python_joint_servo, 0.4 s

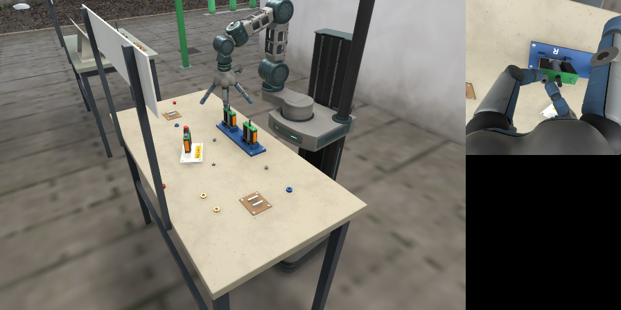R joints 87 -77 -10 129 0 62 -59, 323 -208 133, 0 0 -100, 64 77 0, 11, tips 0 -14 158, 115 0 146, 0 17 158, -112 0 148. Torso joints 575. Base. Camera 1042 829 732, -48 -66 -58, -80 60 -2
arm.servo_j([1.510, -1.346, -0.178, 2.250, -0.001, 1.073, -1.037])
arm.gripper.move(0.011)
arm.move_thumb(0.000, -0.014, 0.158)
arm.move_index(0.115, 0.000, 0.146)
arm.move_middle(0.000, 0.017, 0.158)
arm.move_ring(-0.112, 0.000, 0.148)
torso.move(0.575)
base.move(0.000, 0.000, 0.000)

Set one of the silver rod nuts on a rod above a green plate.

arm.servo_j([1.509, -1.346, -0.167, 2.268, 0.000, 1.043, -1.037])
arm.gripper.move(0.000)
arm.move_thumb(0.000, -0.010, 0.156)
arm.move_index(0.116, 0.000, 0.145)
arm.move_middle(0.000, 0.012, 0.155)
arm.move_ring(-0.116, 0.000, 0.146)
